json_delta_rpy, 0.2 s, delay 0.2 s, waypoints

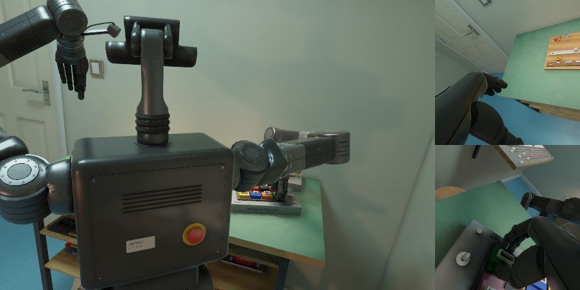R 272 -537 66, -1 -1 -100, -93 37 1, 26, tips 15 27 124, 24 67 125, 7 68 125, -10 43 56, -22 41 51. L 385 124 428, 0 0 -100, -100 0 0, 96, tips 15 12 123, 21 -106 124, 4 -106 125, -13 -107 122, -28 -104 102. Base. Camera -516 114 598, 85 -40 -34, -40 -91 9

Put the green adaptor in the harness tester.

{"right": {"position": {"x": 0.6, "y": -0.1, "z": -2.3}, "rotation": {"roll": 0.2, "pitch": -0.4, "yaw": 0.5}, "grip": 0.36, "thumb": {"thumb_x": -0.1, "thumb_y": -3.7, "thumb_z": 0.1}, "index": {"index_x": 0.2, "index_y": 4.0, "index_z": 0.1}, "middle": {"middle_x": 0.1, "middle_y": 5.5, "middle_z": 0.0}, "ring": {"ring_x": -0.1, "ring_y": 0.2, "ring_z": -0.2}, "little": {"little_x": 0.5, "little_y": -0.2, "little_z": 0.2}}, "left": {"position": {"x": 0.5, "y": 0.2, "z": -0.2}, "rotation": {"roll": 0.0, "pitch": -0.1, "yaw": 0.1}}, "base": {"forward": 0.0, "left": -0.2, "turn_left": 0.0}}
